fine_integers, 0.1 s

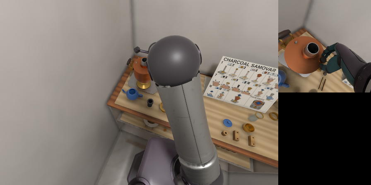R 568 287 251, -1 -1 -100, 100 9 -2, 29, tips 14 25 124, 24 68 125, 7 69 126, -10 41 59, -22 40 54. Base. Camera 5 179 857, 48 18 -86, 35 -94 0
56773,28709,25089,-21158,-23171,281,2874,1396,2477,12413,2389,6804,12544,687,6898,12564,-983,4061,5921,-2155,3981,5355,0,0,0

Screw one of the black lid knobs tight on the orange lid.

56792,28863,25489,-17172,-26293,2,2873,1440,2500,12415,2388,6800,12543,684,6941,12561,-990,4004,6308,-2110,3970,5576,2,-17,4
